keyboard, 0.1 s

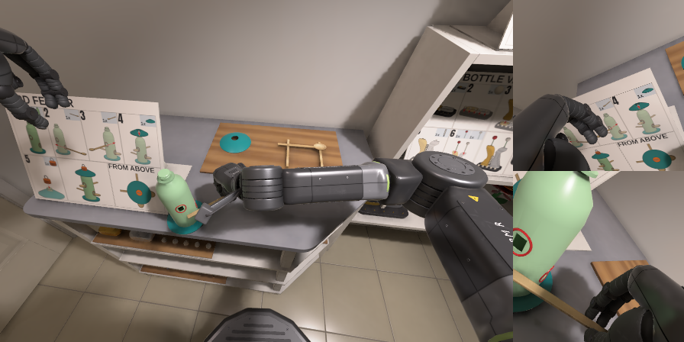R -80 442 300, -10 99 13, -55 -17 82, 6, tips 15 36 124, 24 58 125, 6 57 125, -10 42 57, -22 41 53. L -317 162 266, 0 100 0, 23 0 -97, 40, tips 15 -19 124, 24 -75 126, 7 -74 125, -10 -40 66, -21 -39 59. Base. Camera 506, 0 75 66, 100 0 0

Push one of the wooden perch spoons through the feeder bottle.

R> d1 s1 e1 x6 L> x1
